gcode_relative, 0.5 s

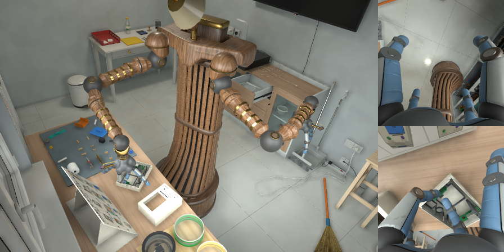R 659 5 62, 2 1 -100, -95 -32 -2, 14, tips 0 -17 179, 139 0 164, 0 17 179, -142 0 161. L -152 714 211, 0 -1 -100, 66 75 0, 195, tips 0 110 179, 110 0 179, 0 -110 179, -110 0 179. Base. Camera 1322 837 1279, -66 -42 -62, -58 82 6

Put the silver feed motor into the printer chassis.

T1 G91 G1 X9.2 Y-86.2 Z26.5 A0.0 B0.0 C0.0 S14.4
T1 M100 (index) -0.5 0.0 1.2
T2 G91 G1 X-0.2 Y-0.4 Z0.2
